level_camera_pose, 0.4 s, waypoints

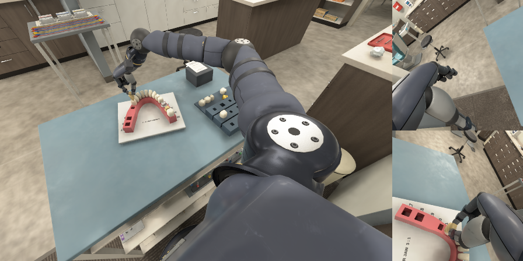R -277 422 536, 1 100 -1, -100 1 9, 2, tips 16 33 124, 16 56 126, 6 45 63, -10 43 56, -22 42 51. L -470 256 -9, 0 100 0, 78 0 -62, 96, tips 15 12 123, 21 -106 124, 4 -106 125, -13 -107 122, -28 -104 102. Base. Head -52 52. Camera 567, 0 79 62, 100 0 0
R431605384501600499400501509002t500500500i500500500m500500500r500500500l500500500 L382564248500600500578500438096t500500500i500500500m500500500r500500500l500500500 B500500500 E500500

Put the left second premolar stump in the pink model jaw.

R426614384500600499400500506000t502515495i502485494m500499500l501500500 L383564248500600500578500438096
